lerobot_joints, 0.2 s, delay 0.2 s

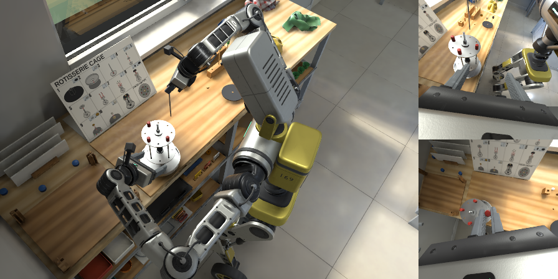R joints 131 22 -95 105 -79 83 -107, 425 -19 385, 49 8 -87, 17 -99 1, 12. L joints 129 81 -119 108 151 -79 107, 352 237 312, -10 -81 -57, -99 13 0, 80. Torso joints 407. Base. Camera -8 722 1276, 19 -55 -81, -91 -42 7
{"right_j1.pos": 131.2, "right_j2.pos": 22.4, "right_j3.pos": -94.7, "right_j4.pos": 104.6, "right_j5.pos": -78.9, "right_j6.pos": 82.7, "right_j7.pos": -107.0, "right_grip.pos": 11, "left_j1.pos": 128.7, "left_j2.pos": 80.6, "left_j3.pos": -119.1, "left_j4.pos": 107.6, "left_j5.pos": 150.6, "left_j6.pos": -79.0, "left_j7.pos": 106.7, "left_grip.pos": 73, "t1.pos": 406.9, "forward.pos": 0.0, "left.pos": 0.0, "turn_left.pos": 0.0}

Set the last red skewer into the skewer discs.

{"right_j1.pos": 129.9, "right_j2.pos": 17.3, "right_j3.pos": -93.2, "right_j4.pos": 102.0, "right_j5.pos": -79.5, "right_j6.pos": 80.7, "right_j7.pos": -108.8, "right_grip.pos": 0, "left_j1.pos": 128.7, "left_j2.pos": 80.6, "left_j3.pos": -119.1, "left_j4.pos": 107.6, "left_j5.pos": 150.7, "left_j6.pos": -79.0, "left_j7.pos": 106.7, "left_grip.pos": 73, "t1.pos": 406.8, "forward.pos": 0.0, "left.pos": 0.0, "turn_left.pos": 0.0}
